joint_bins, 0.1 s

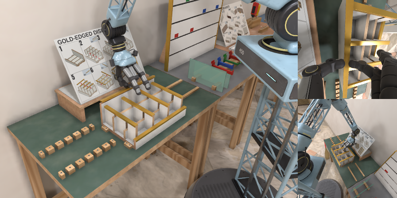R joints 11 57 -25 100 -143 -51 -7, 582 -265 138, -20 25 -95, -58 75 32, 8, tips 0 -19 158, 30 95 176, 0 13 160, -30 95 176. Torso joints 694. Base. Camera 674 797 768, -15 -82 -55, -99 16 3

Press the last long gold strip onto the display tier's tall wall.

127 127 129 131 130 136 126 0 128 128 128 128 128 128 128 128 128 128 128 128 128 128 128 128
